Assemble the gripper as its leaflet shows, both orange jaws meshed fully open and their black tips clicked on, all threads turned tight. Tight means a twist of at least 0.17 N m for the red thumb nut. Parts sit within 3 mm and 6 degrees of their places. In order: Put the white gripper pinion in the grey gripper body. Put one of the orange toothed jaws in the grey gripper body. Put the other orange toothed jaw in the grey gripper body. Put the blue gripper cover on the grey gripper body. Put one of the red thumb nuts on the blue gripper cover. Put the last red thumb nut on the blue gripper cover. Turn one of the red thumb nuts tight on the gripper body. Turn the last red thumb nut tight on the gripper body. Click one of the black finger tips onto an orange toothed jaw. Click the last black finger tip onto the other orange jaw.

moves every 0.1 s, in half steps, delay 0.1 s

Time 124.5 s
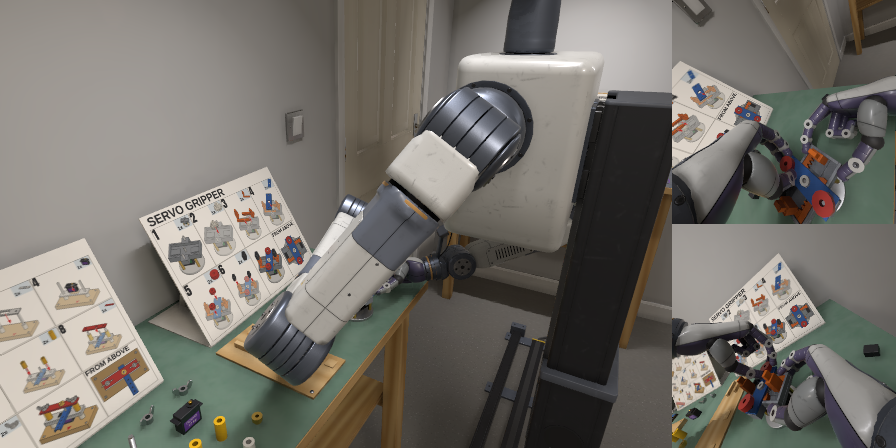C523 R519637473427526436434499575045t516518624i524575625m506581626r490543557l478542552e646600491 L504632472499600499519499402016t516468623i523437625m506437624r490460562l479460556e481594371

Rt501504499m500496499r500499502l500499502 L500498500502612498500r500500497l500500498
Rt500503499i499502500r500499503l501499503 L500500500501610496500
Rl501499503 L498500500500608498500r500499497l500499498
Rt501506499i499500500m500493499r500500502 L498500502500606498500
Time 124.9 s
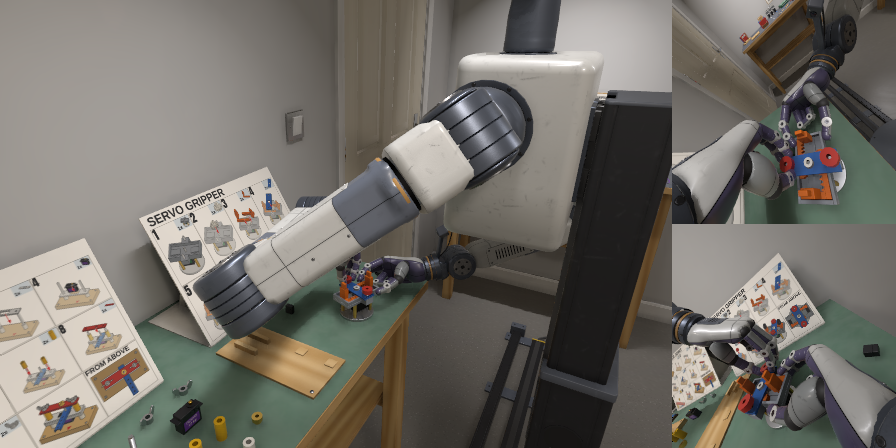C523 R519637473427526436434499575046t516517624i524576625m506581625r490541559l478540553e646600491 L504632472499600499446499416016t515468624i523437625m506437624r490460559l479460553e467577375

Rt501511499i499497500m500491499r500500499l500500499 L500498502500610498500
Rt501513498m500491498r500501498 L500500502500616498500r499499499l500499499
Rt501512498r500501497l500501498 L500500502500618498500e504482609
Rt501510499i498499500m500494499r500501497l500501498 L502498502500620500500
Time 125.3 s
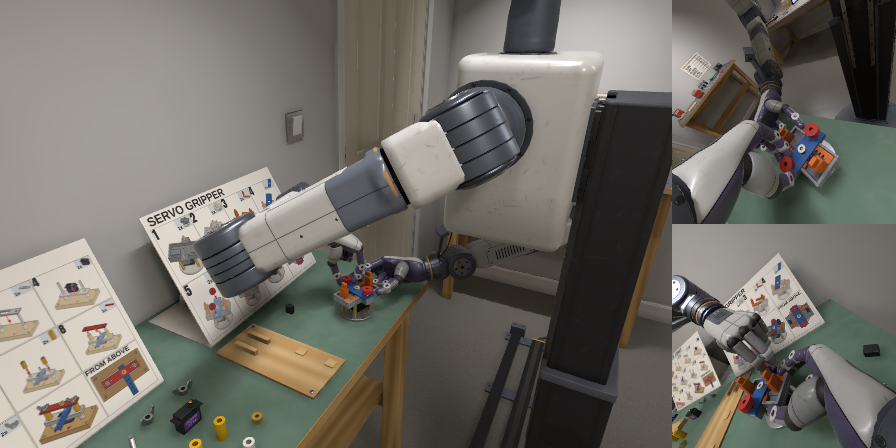C523 R519637473427526436434499575045t516518624i525575625m507580626r490541559l478540554e646600491 L504632472500600500403500474016t515468624i523437625m506437624r490459557l479459552e464573391

Rt501507499i498500500m500495499 L502498500498618500500r500498499
Rt500506499i498501500r500500499 L502500500498618500500e522466608
Rt501505499m500496499r500500501l501500501 L500500500498618500500
Ri499501500r500500502 L500498500498610502500t500491497i500504499m500504499e526464585
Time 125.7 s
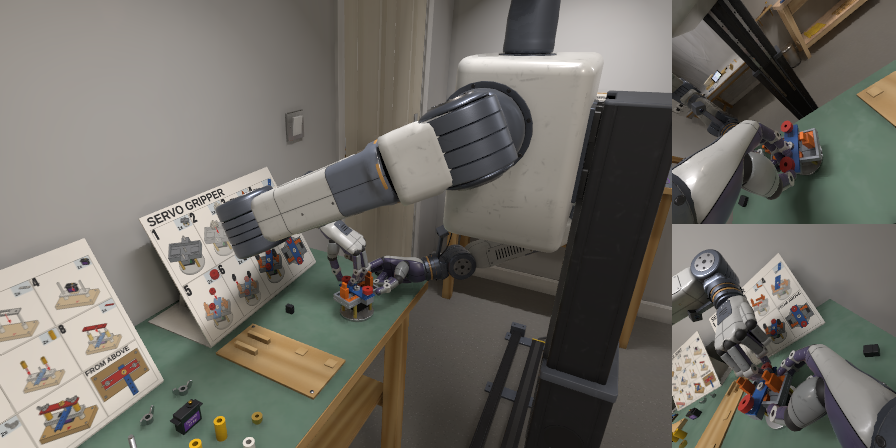C523 R519637473428526436434499575045t516517624i524575625m507580625r490542557l478541552e646600491 L504632472501600500414500552016t515468624i523438625m506437624r490457556l478458551e467568412

Rt501506500m500494499l501499502 L500498500498578502500t500497500i500501500m500501500
Rt501508500i499500500m500493499l500500501 L500496500t500501500i500499500m500499500r500501500
Rt501510499i498499499m500492498r500500499l500500499 L500492500500496500500t500503500i499497500m500497500
Rt501509499m500493499r500500498l500501498 L498486500500468500500i500497500m500497500
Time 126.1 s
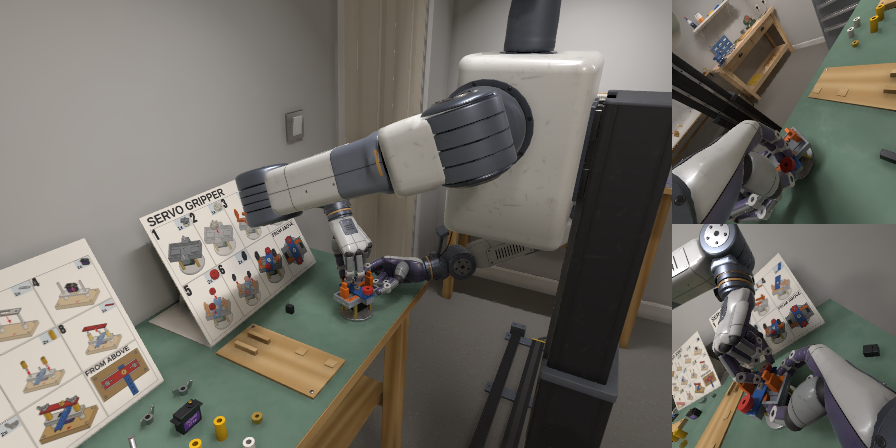C523 R519637473428526436434499575045t516517625i524576625m507580625r490542559l479540554e646600491 L504631473500600500453500588018t516470624i524437625m506437625r490457556l478458551e471563423

Rt501507499i499500500m500494499 L498490500500434500500t500502500m500497500
Rm500495499 L500496500500408500500t500502500m500499500r500500502l500501501e473516434
Rl501500501 L498502498500392500500i500499500m500499500r500503503l500502504
Rr500500501 L498500498500390500500i500499500r500501506l501503504
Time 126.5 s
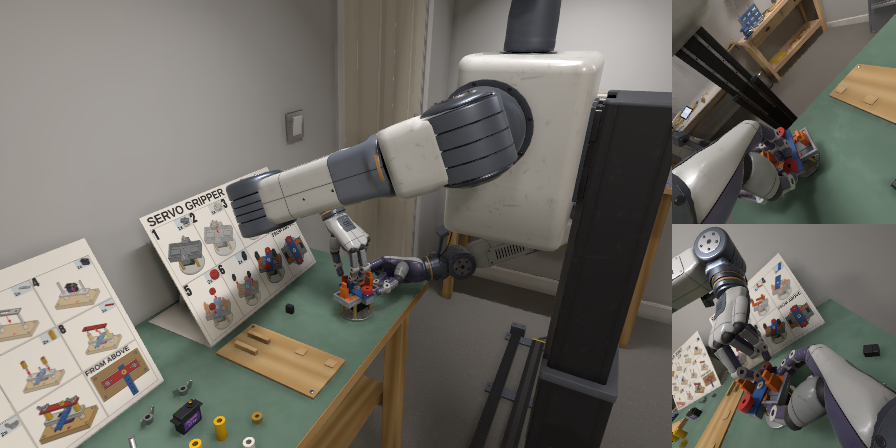C523 R519637473428526436433499575045t516518625i525576625m507580625r490542557l478541552e646600491 L504629473500600500423500564024t515472624i524434625m507433625r490458556l478458551e468565416

Rt500506499 L500500500500390500500t500501500i500499500r500501504l501501505e479518400
L500500500502390500500i500499500r500500503l500500503
L500502500502390500500m500499500r500500502l500500503
Rt501507499i498499500m500493499 L500502500502388500500r500500502e491506400
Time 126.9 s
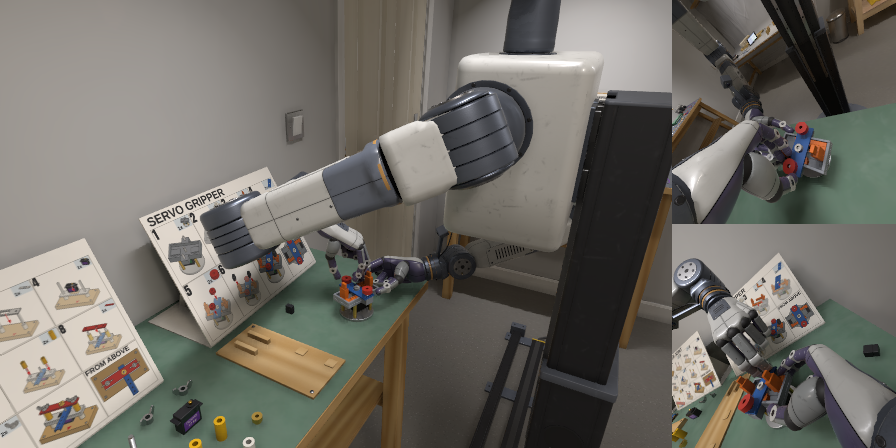C523 R519637473428526436433499575045t516518624i525576625m507581625r490542558l479541553e646600491 L504629472499600499400499495026t515474624i524433625m507433625r490460562l479460557e463569397

Rt501508499m500492498 L500500500502388500500r500500502
Rr500500499 L500498500502392500500r500500502l500500501e516532416
Rm500494499l500500499 L502500500502394500500r500500502e544570422
L502502500502394500500
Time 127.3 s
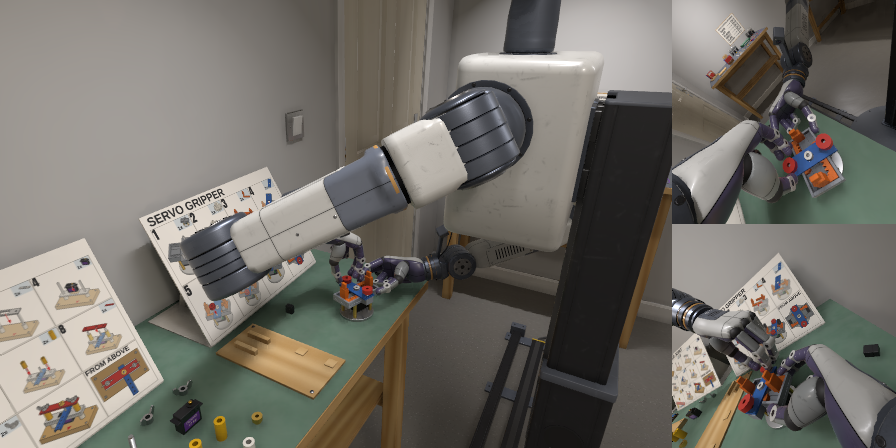C523 R519637473428526436434499575045t516518624i524575625m507580625r490542558l479541553e646600491 L504629472500600499430499428027t515474624i524432625m507432625r490460564l478461559e463571380

L500500500502392502500
L498500502500390502500
L501500504500388502500
L501500504500388502500
